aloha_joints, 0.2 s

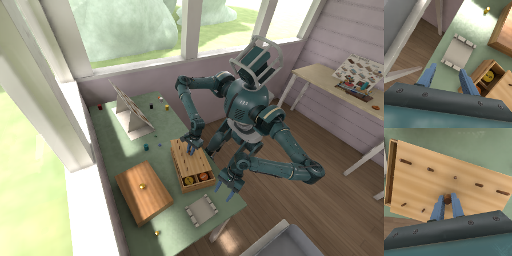R joints 102 6 -107 91 -89 70 67, 457 55 113, 19 6 -98, 30 -95 0, 17. L joints 89 75 -85 115 -108 81 58, 468 370 159, 37 11 -92, 30 -95 1, 56. Torso joints 376. Base. Camera 833 576 949, -41 -58 -70, -85 52 8
[1.546, 1.313, -1.477, 2.008, -1.878, 1.415, 1.019, 0.51, 1.783, 0.105, -1.860, 1.585, -1.548, 1.224, 1.172, 0.16, 0.376, 0.000, 0.000, 0.000]

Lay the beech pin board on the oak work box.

[1.546, 1.314, -1.477, 2.009, -1.877, 1.414, 1.020, 0.51, 1.770, 0.012, -1.846, 1.485, -1.542, 1.238, 1.179, 0.00, 0.376, 0.000, 0.000, 0.000]
